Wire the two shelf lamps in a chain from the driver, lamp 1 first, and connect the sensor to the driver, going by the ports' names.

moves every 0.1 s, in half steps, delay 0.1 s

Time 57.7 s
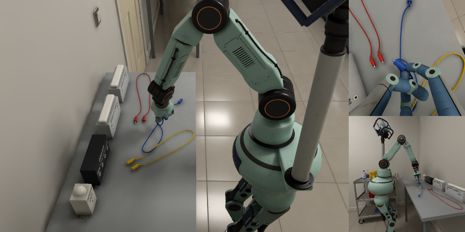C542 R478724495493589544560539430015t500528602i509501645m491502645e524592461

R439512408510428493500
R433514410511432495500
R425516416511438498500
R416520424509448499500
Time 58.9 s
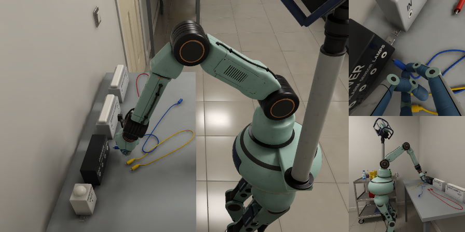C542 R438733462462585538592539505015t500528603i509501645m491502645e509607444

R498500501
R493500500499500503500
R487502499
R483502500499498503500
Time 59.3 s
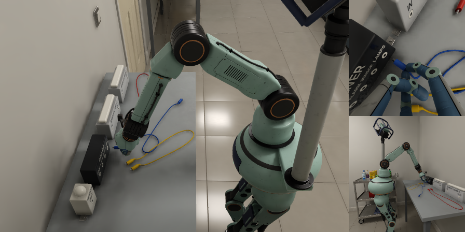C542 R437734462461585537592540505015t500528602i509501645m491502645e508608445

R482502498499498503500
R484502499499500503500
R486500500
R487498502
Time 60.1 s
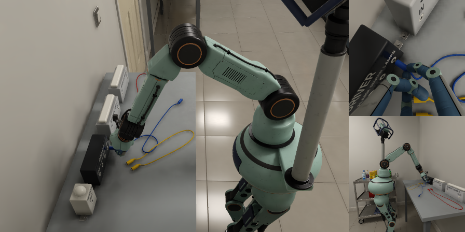C542 R431733462457583536589544506016t500528602i509504646m491506646e507610445

R483498500502494513500
R482498498501496512500i489494494
R480498499500496510500m511491493
R477496499i489491493
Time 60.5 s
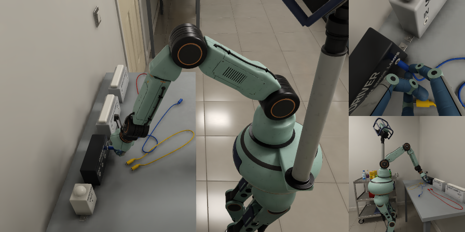C542 R430733462450579535586551509019t500528602i509508646m492509647e507610445

R476496500i489492494m511490494
R476498500
hold
hold
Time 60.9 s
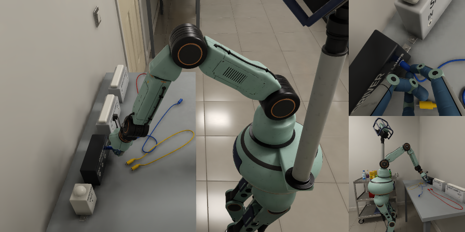C542 R428732461448578535585552510022t500528603i510511647m492512647e507610445

hold
R494504502
R502506503
R507508503
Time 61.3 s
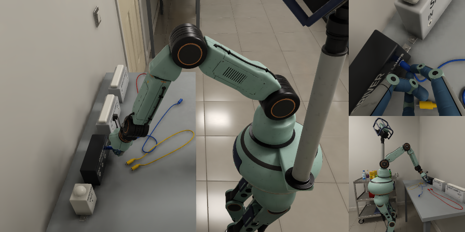C542 R428732461448578535585552510021t500528602i510510647m492511647e507610445

R509508503
R507506503
hold
Rm511498495
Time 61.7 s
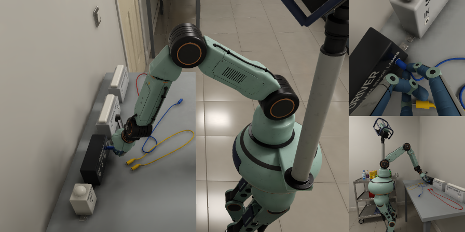C542 R430733462447578534584553510015t500528602i509502646m492503646e507610445

Ri489500495
Ri506504500m494504500
Ri510506499m490506499
Ri511507499m489507499
Ri507505500m493505500
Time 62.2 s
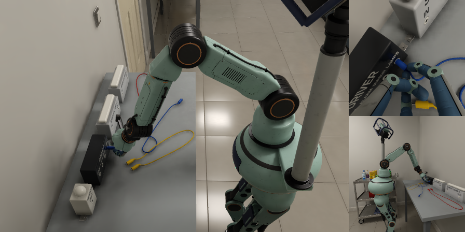C542 R430734462447578534584553510020t500528602i513504645m488505645e507610445

Ri499501501m501501501
Ri494499502m505498502
Rm506498501
Ri495499501
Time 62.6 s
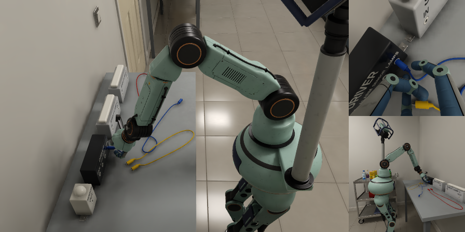C542 R430734462447578534584553510026t500528602i516508646m485508646e507610445

hold
hold
R524484500
R551470504500504500500
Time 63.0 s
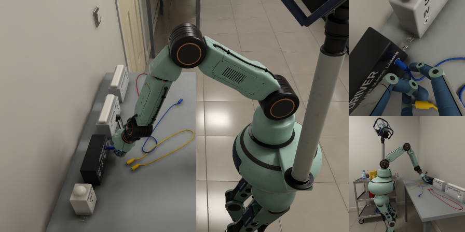C542 R430734462447578534584553510022t500528602i512507647m487507646e507610445

R574464522497518499500
R582468545493532497500m501500500
R579478569491548497500
R576488589488562496500
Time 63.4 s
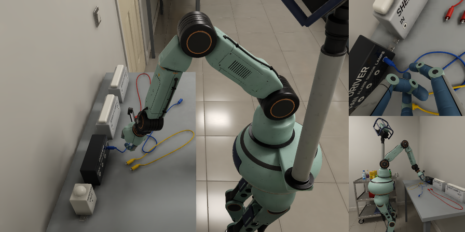C542 R444727467452579539585553499021t500528603i512507647m488507646e515600447

R565496591486568497500
R557500590486572500500
R553502585487572502500
R552500583487572502500
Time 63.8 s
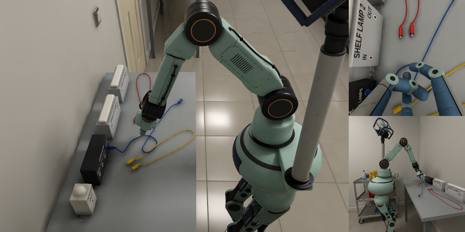C542 R461725488477584549570549448021t500528603i512507647m488507646e518597457

R548498581488572504500
R547500579489572505500
R550500580490572510500
R553500585491570511500
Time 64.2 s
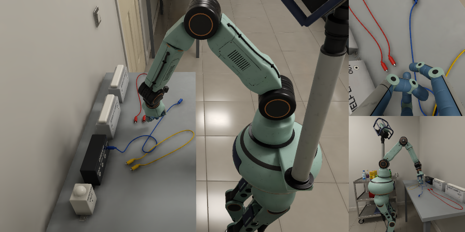C542 R473726506500589546530544416021t500528602i512507647m488507646e520597467

R557500590494572512500
R559502593495570511500
R556510592495560511500
R556520588497552509500
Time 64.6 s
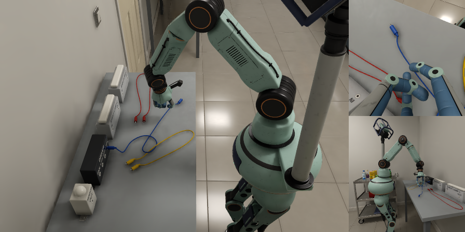C542 R484726523513591539485541410021t500528602i512507647m488507646e522598477

R544534571500538507500
R532542553501524504500
R520540532501512502500
R511534516
